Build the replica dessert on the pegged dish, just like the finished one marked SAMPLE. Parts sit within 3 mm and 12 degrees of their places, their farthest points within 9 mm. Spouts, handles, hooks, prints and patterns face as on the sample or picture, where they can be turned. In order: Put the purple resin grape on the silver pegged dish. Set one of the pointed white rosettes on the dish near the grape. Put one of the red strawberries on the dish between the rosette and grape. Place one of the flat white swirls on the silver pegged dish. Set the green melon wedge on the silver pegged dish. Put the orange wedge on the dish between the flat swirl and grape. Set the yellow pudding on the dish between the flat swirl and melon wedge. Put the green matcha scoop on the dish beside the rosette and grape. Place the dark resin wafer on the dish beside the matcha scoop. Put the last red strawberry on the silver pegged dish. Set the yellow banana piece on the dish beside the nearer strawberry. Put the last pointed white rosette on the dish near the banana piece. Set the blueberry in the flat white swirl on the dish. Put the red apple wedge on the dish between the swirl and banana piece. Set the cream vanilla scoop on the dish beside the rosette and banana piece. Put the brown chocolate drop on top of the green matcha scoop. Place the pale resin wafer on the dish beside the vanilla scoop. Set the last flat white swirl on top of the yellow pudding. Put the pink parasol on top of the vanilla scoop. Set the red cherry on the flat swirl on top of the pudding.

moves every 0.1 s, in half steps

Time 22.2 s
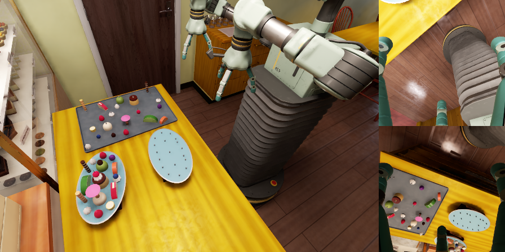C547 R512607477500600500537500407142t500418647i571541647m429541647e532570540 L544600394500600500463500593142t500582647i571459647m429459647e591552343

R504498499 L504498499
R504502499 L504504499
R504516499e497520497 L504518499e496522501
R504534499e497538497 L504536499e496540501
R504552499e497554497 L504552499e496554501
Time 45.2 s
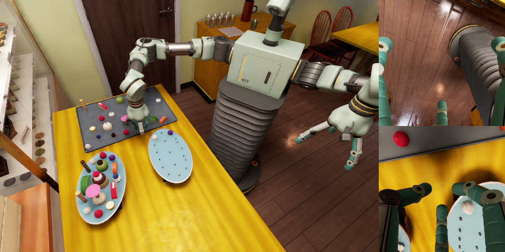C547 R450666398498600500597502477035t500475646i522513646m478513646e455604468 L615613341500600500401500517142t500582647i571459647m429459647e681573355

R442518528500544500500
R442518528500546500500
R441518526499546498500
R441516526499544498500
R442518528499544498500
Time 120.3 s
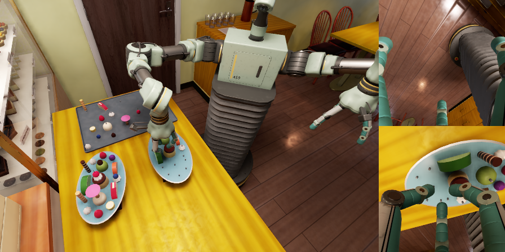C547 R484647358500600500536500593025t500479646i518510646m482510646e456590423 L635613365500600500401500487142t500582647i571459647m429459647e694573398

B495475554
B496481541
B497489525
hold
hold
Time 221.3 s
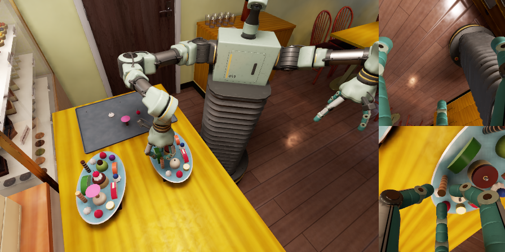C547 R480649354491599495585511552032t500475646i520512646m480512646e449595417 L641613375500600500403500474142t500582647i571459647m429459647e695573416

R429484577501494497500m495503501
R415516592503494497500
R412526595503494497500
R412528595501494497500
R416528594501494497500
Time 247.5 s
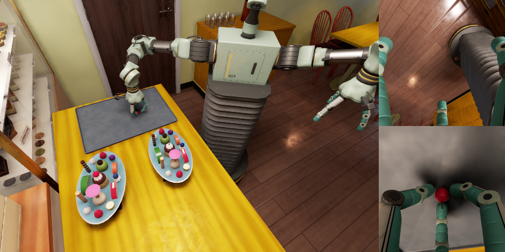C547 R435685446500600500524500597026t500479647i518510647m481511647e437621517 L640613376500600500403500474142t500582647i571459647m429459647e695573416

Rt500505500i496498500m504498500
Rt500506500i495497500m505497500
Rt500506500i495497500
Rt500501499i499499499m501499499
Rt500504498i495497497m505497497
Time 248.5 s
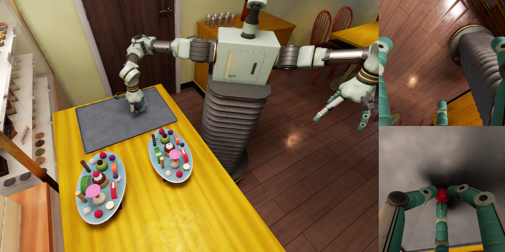C547 R435683446500600500524500597017t500484646i514508646m485508646e437621516 L640613376500600500403500474142t500582647i571459647m429459647e695573416

R518432458e476482453
R530428427e462476420
R541428402e455466391
R549434395e458460377
R553438394
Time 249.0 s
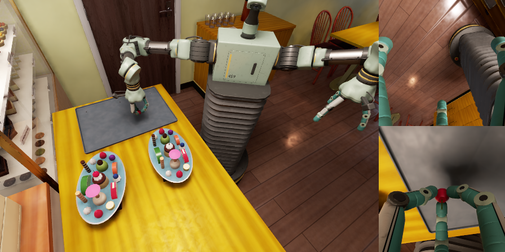C547 R443668428500600500524500597017t500484646i514509646m485508646e430615500 L640613375500600500403500474142t500582647i571459647m429459647e695573416

R558442396
R560444397
R564446396
R569448397
R574450399
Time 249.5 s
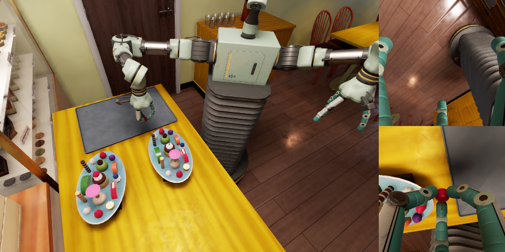C547 R457656405499600500524500597017t500484646i514508646m485508646e427602471 L640613376500600500403500474142t500582647i571459647m429459647e695573416

R577452402
R580454405e532446375
R583458407e541446378
R587460407i493494497m509496496e548454380
R590466411e557462382
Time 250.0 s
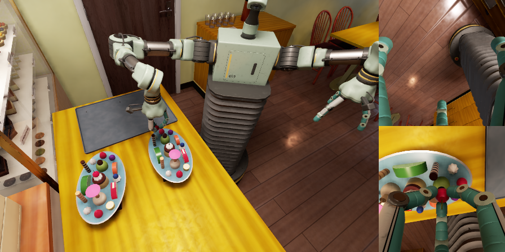C547 R475647383499600500524500597017t500484646i514508646m485509646e434591444 L641613376500600500403500474142t500582647i571459647m429459647e695573416

R590474417
R573500435
R551522457
R523526482i492495495
R507514496
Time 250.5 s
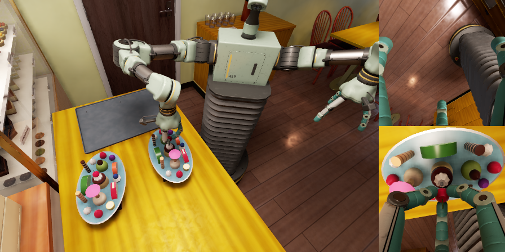C547 R487649371499600501524500597017t500484646i514508646m485509646e443588427 L641613375500600500403500474142t500582647i571459647m429459647e695573416

hold
hold
hold
hold
R501498502
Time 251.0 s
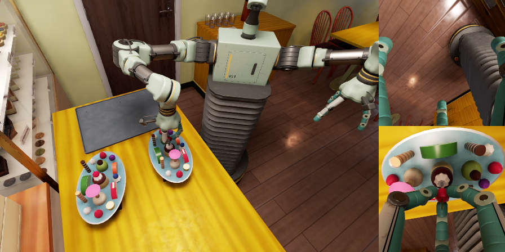C547 R487649371500600500524500597017t500484646i515508646m485509646e443589427 L641613376500600500403500474142t500582647i571459647m429459647e695573416

hold
R499498503
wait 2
R499510503
R498520501
R498526501i492496497m508495496
R499522503
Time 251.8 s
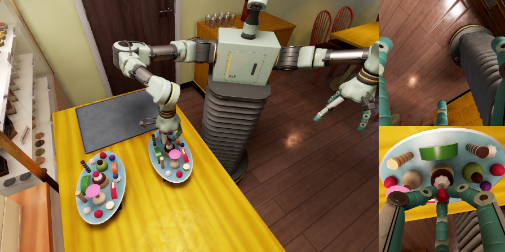C547 R487652371500600500524500597017t500484646i514508646m485509646e443590426 L641613376500600500403500474142t500582647i571459647m429459647e695573416

R499518503
R501516502
R501516502
R501514502
R501510502
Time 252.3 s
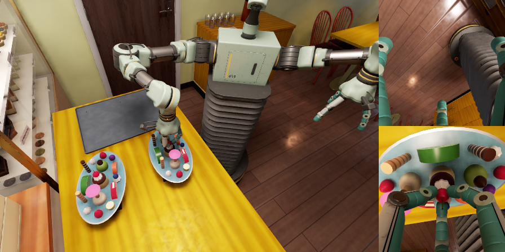C547 R487656371500600500524500597017t500484646i514508646m485508646e443593426 L641613376500600500403500474142t500582647i571459647m429459647e695573416

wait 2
R499500503t500503499i496498498m504498498
R499498503t500500501i499500500m500500501
R499496503t500498500i501501500m499501500
R499492503t500497500i503501500m498501500
R496472501t500496499i504502500m497502499
R491446499t500492500i507504500m493504500
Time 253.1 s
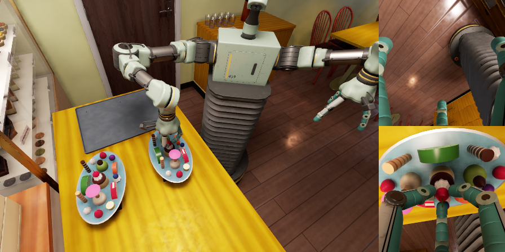C547 R487655371500600500524500597023t500481647i517510647m483510646e443592426 L641613375500600500403500474142t500582647i571459647m429459647e695573416

R475414496t500484500i513508500m486508500
R459394493t500483500i515508500m485508500
R446382489t500487500m489506500
R441384486
R442404486
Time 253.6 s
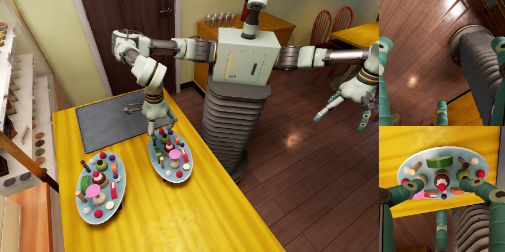C547 R476631368500600500524500597060t500462647i533519647m467519646e443581430 L641613376500600500403500474142t500582647i571459647m429459647e695573416

R452428489
R468460494
hold
hold
hold
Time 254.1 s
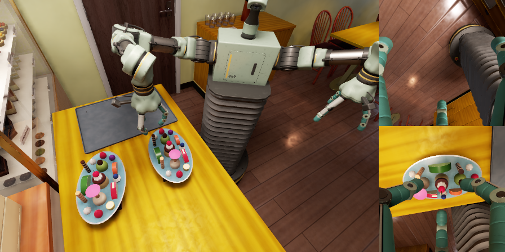C547 R471624367500600500524500597061t500462647i533519647m467519646e444576431 L641613376500600500403500474142t500582647i571459647m429459647e695573416

hold
hold
hold
hold
hold
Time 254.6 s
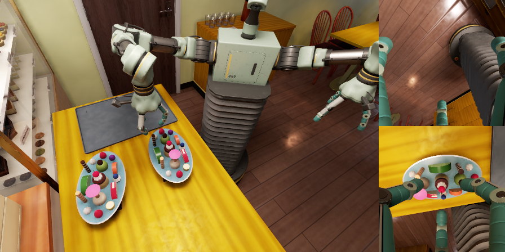C547 R471624367500600500524500597061t500462647i533519647m467519646e444576431 L641613376500600500403500474142t500582647i571459647m429459647e695573416

done
